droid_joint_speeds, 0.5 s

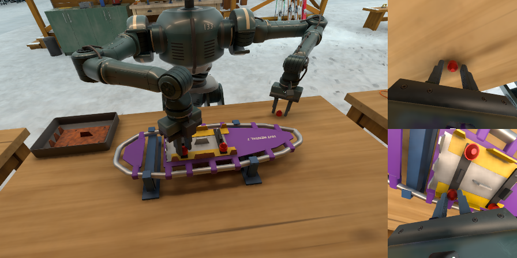R joints 93 21 -90 78 -88 91 -158, 525 -77 107, 0 0 -100, -57 82 0, 23. L joints 74 93 -90 135 80 -78 5, 279 352 22, 0 -1 -100, -61 -79 1, 40. Torso joints 340. Base. Camera 917 -69 501, -77 5 -64, 10 99 -4

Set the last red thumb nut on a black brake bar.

[0.00, 0.00, 0.00, 0.00, 0.00, 0.00, 0.00, 1.00, 0.00, 0.00, 0.00, 0.00, 0.00, 0.00, 0.00, 1.00, 0.000, 0.000, 0.000, 0.000]
